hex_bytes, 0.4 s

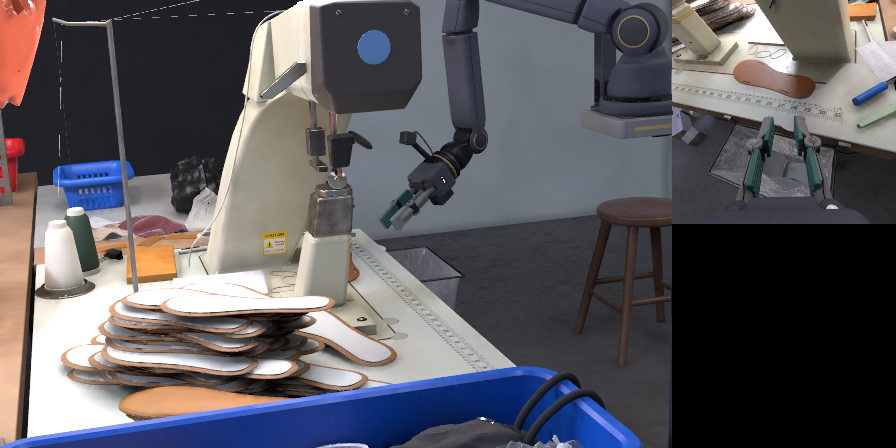R 78 487 1964, -68 52 -52, -53 13 84, 26. Camera 1297, -1 24 97, 100 5 0

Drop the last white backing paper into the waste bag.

954AB2A2F95C7B65CE911
